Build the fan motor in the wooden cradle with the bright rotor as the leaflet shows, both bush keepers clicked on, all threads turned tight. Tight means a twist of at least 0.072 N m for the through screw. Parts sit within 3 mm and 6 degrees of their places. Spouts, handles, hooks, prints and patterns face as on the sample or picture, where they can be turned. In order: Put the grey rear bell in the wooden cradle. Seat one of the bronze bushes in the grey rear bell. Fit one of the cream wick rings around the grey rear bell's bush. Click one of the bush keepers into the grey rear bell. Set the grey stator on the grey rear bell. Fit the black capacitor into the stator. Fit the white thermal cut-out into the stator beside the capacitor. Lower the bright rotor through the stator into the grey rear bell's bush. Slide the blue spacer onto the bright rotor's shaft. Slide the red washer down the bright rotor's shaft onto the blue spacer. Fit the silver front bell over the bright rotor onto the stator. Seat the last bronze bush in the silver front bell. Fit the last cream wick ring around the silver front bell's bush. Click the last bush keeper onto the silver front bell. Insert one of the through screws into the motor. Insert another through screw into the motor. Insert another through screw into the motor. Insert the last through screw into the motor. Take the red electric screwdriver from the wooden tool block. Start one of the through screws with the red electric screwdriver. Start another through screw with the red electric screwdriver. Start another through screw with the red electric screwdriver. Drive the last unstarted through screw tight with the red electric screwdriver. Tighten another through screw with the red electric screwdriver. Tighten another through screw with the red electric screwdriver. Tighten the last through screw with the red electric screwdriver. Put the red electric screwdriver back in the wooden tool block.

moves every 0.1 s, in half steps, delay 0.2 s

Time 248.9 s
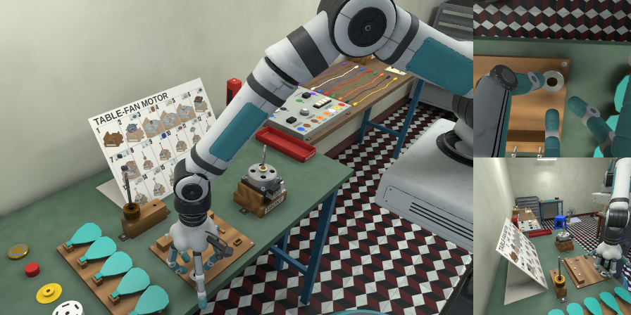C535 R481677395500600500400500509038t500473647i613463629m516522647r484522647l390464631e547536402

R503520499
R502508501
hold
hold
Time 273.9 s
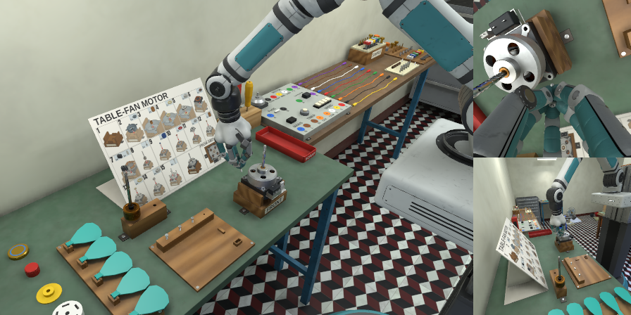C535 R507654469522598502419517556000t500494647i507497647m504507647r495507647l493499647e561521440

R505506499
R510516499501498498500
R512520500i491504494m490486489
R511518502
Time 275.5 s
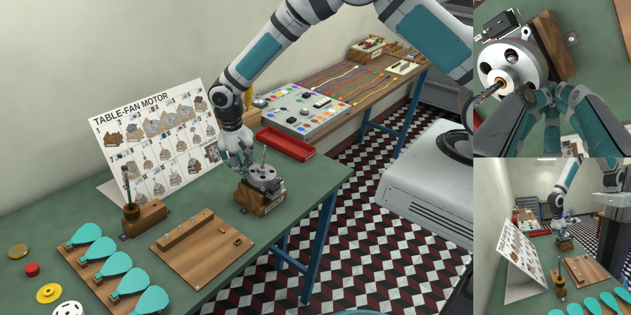C535 R509660469523597502419517556000t500494647i507498647m504507647r495507647l492499647e559524441

R502502501
R504502500
hold
hold
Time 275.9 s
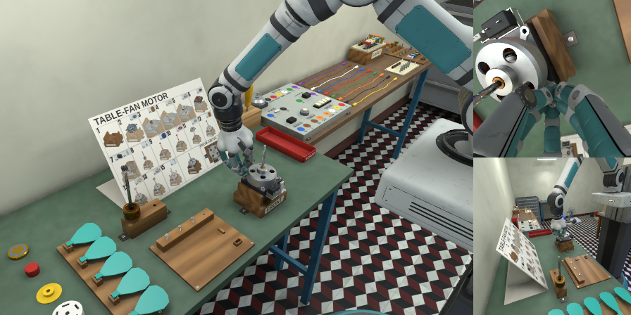C535 R509660469523597502419518556000t500494647i507498647m504507647r495507647l493499647e559524441

hold
R500498500498500499500t500506497i496502498m495492495r503494497l505501497
R497496501498502496500t500501500i499500500m500499500r500499500l501500500
R497496501t500499500i501500500m500501500r500501500l499500500
R498496499m500501499r500501499
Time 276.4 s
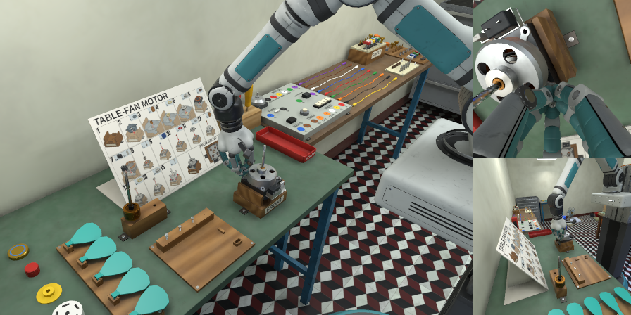C535 R509661469523597502419518556000t500494647i507497647m504507647r495507647l492499647e558525441

R500494500t500499499i501500499m500500499r500501499l499500499
R503492499t500499499i501499499m500501499r499501499
R506490501t500495499i504498499m503504499r497504499l495498499
R509492501t500492500i506498500m506506500r496504500l493497500
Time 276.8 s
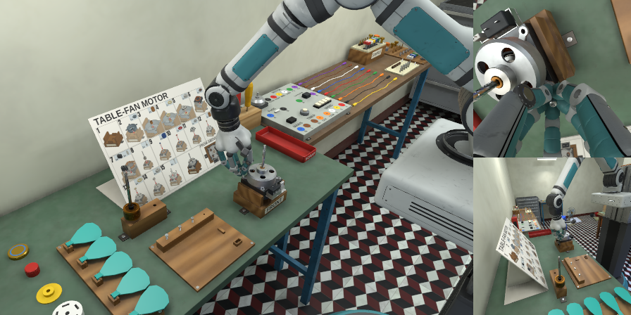C535 R508660469524597501420520556003t500492647i509498647m505509647r494508647l491498648e558526441

R509492501t500494500i505499500m505504500r497503500l494498500
R510494499t500497500m502501500l497498500
R512496500m500499500
hold
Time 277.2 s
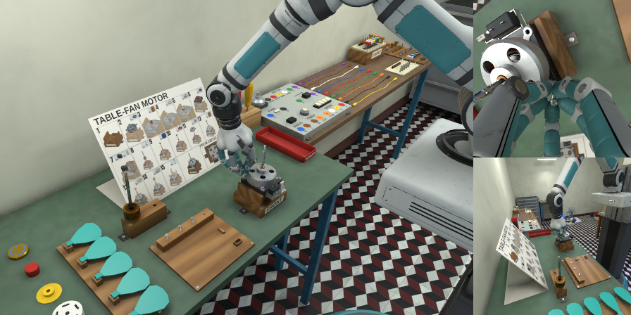C535 R509659470524597501420519556014t500485647i514496646m509513646r491512647l486496647e559524441

R506498501t500501500i499500500m499499500l501500500
hold
hold
hold
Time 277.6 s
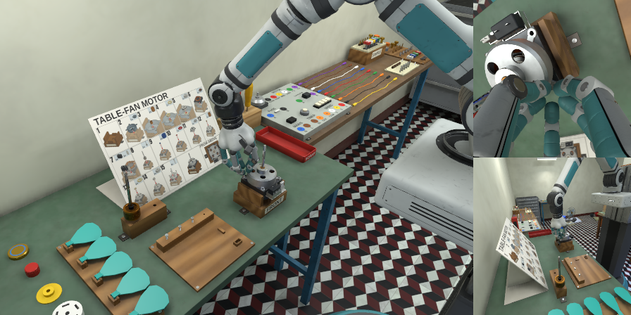C535 R510659470524597501420519556014t500485647i515496646m509512646r491512647l485495647e559523441

R492488490500498500500t500498500i502499500m501502500r499501500l499499500
R478482478499494502500
R462492463496474507500
R452508452493454512500l499500500
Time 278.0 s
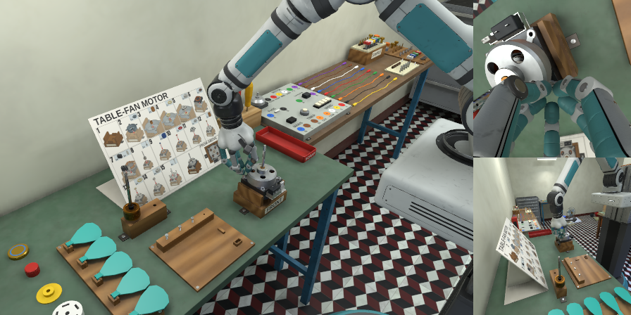C535 R509657468524597501419519555015t500485647i514496646m509512646r491512647l486495647e559523440

R440518441492444514500
R432522434492442514500
R427526431492444514500
R428526434492444514500
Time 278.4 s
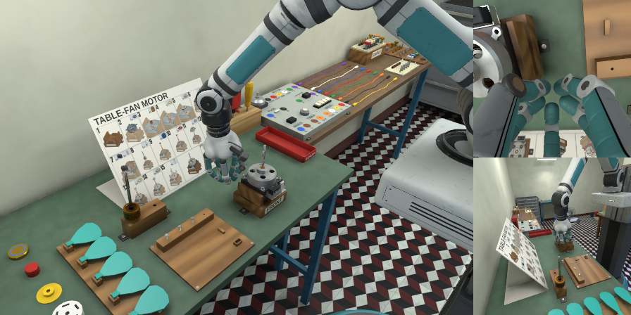C535 R497660457516599503404515524017t500484647i516495646m510514646r490513647l485495647e556524435

R430526435494446515500
R436522439494450515500
R448518450493460512500
R464512467495472509500
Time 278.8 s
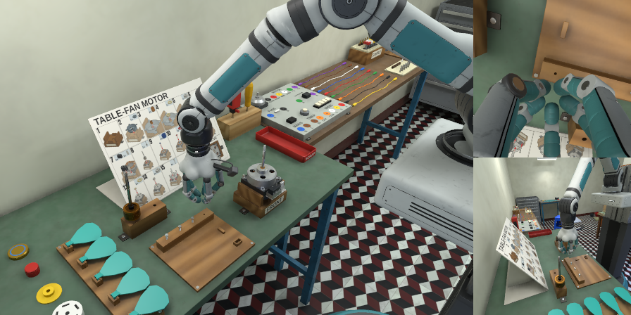C535 R480666443505600503402505483017t500484647i516495646m510514646r490513647l484495647e550531428

R482504483497484505500
hold
hold
hold
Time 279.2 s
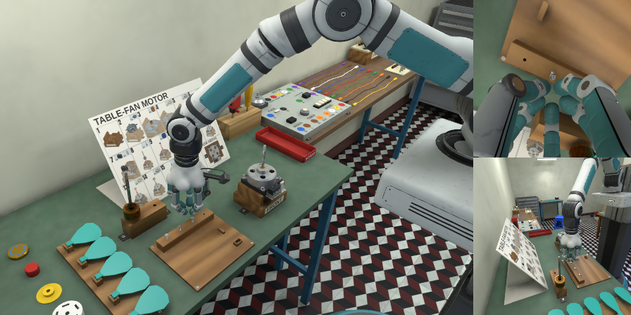C535 R473668436500600500406500465017t500484647i516495646m510514646r490513647l484495647e547536424

R508516498
R515532495
R515536495
R508526498
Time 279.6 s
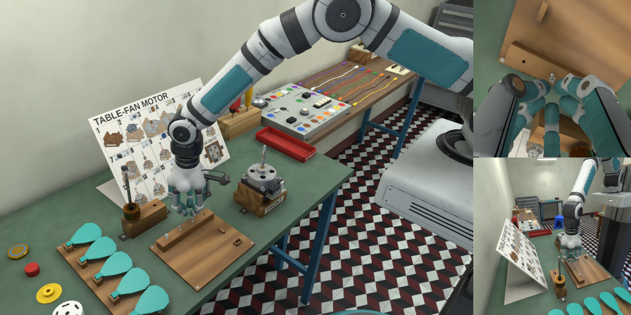C535 R474671436500600500406500466017t500484647i516495646m510514646r490513647l484495647e547536425

R507524500
R504522500
R502512501
hold
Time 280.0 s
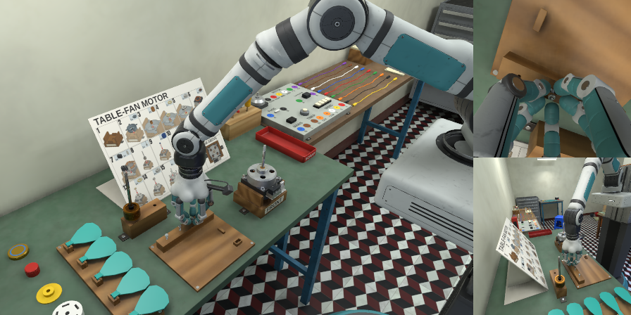C535 R476677436500600500406500466017t500484647i516495646m510514646r490513647l484495647e545540425

hold
Rt500502500i499500500m499499500r501499500l502501500
Rt500505500i495501500m497497500r503496500l505502500
hold
Rt500505500i495502500m497496500r503496500l505502500
Rt500505500i495502500m498496500r504496500l505502500
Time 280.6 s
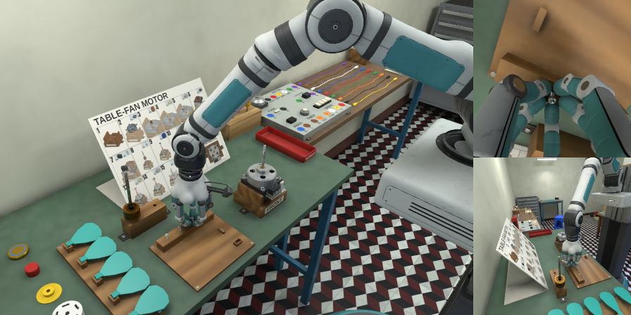C535 R475678436500600500406500466015t500485647i515495647m509513646r491512647l486495647e545541425

Rt500505500i495502500m497496500r504495500l506502500
Rt500506499i493502500m497495500r505494501l508502501
Rt500502499i493502502m496494501r502497500l508502501
Ri498500498m495493501r501499498
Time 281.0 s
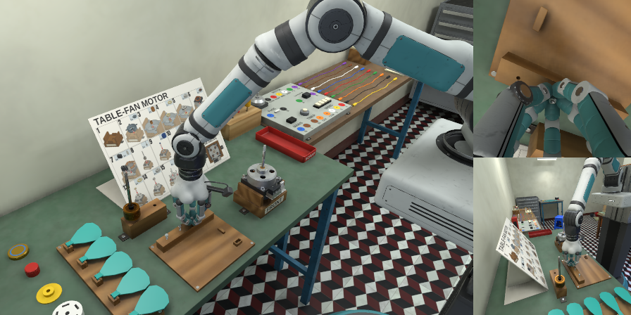C535 R475678436500600500406500466006t500490648i511497648m507510647r494509648l489497648e545541425

Rt500508496i491503493m494493494r506490495l510503495
Rt500512495i487505490m492489490r510486493l515505492
Rt500514493i484505489m491488487r513482491l519506489
Rr511484491
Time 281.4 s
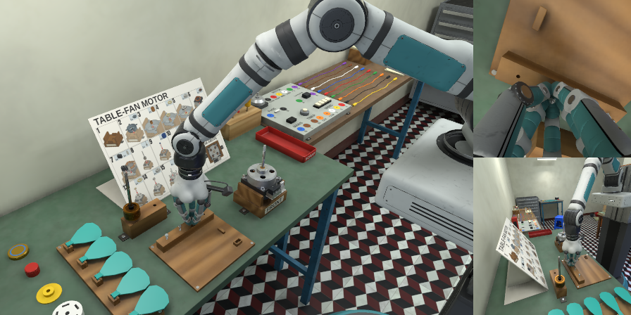C535 R475677436500600500406500466005t500489648i508497649m506507651r493509649l492497651e545541425

Ri486504491r509486491
Rm492490492l516505490
Ri486505491
hold
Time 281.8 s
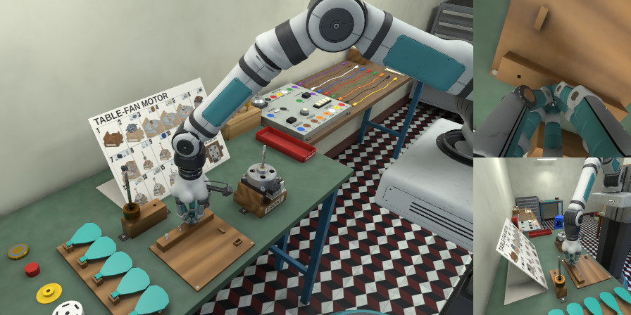C535 R475677436500600500406500466000t500493647i507497647m506506647r497506650l494498650e545541425

R505500499
R505486499
R504468498
R503456499m493490493r510486491l516503491
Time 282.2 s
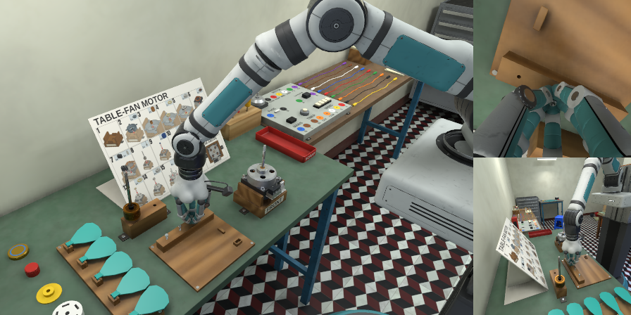C535 R475677436500600500406500466000t500493647i507498647m506506647r496506650l494498650e545541425

R504460500
R503476499
hold
Rm494490493r510485490l516504491
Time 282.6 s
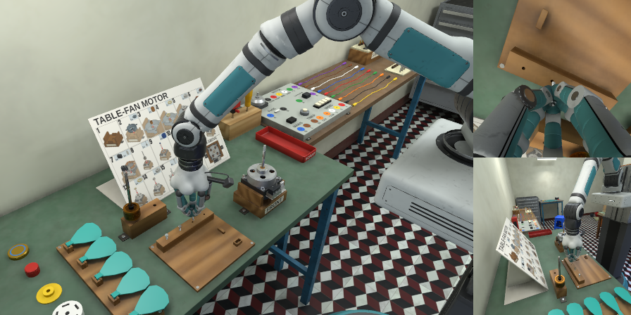C535 R475670436500600500406500466000t500493647i507497647m506506647r497507650l494497650e547535424

R502498501m494489492
R504496505t501510494m495489493
R509492524
R516488547497500501500
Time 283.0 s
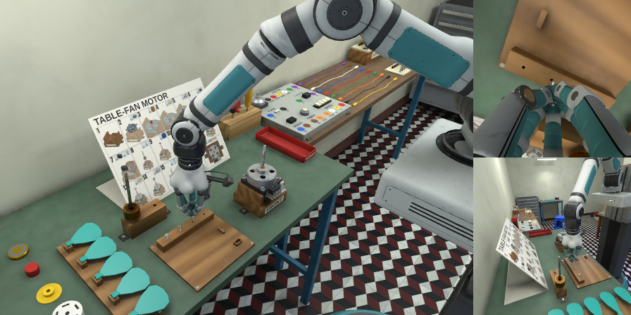C535 R475670436500600500406500466000t500493647i507497647m506506647r497507650l494497650e547535424

R524482573493500500500
R530480590493500500500t501510494i486507491r509484490l515504492
R532478598492500502500
R535478598492500502500
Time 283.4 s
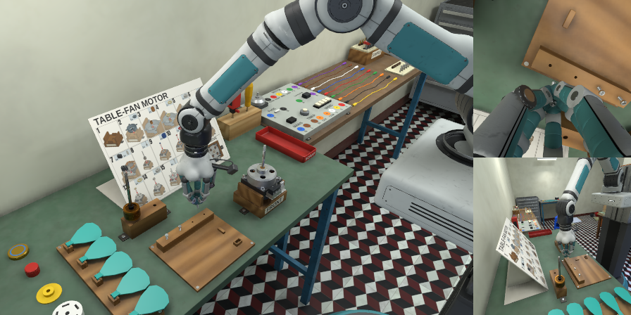C535 R479667447500600497406499466000t500493647i507497647m507506647r497507650l494498650e549533430

R544476594493500500500
R555474587493500500500t501510494m495490494
R570474574492502502500
R582476561492502502500t501510493i486508490m494489493
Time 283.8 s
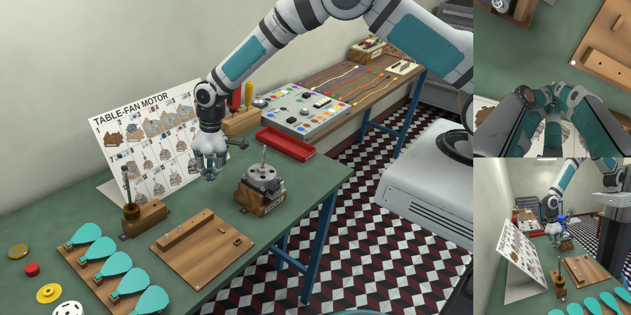C535 R487663468499600491406496466000t500493647i507497648m507506647r497507650l494498650e555531442

R592478548493500500500t501510493
R596478541493500500500t501510494r510484489l514503492
R597478537493500500500
R590478533493500500500
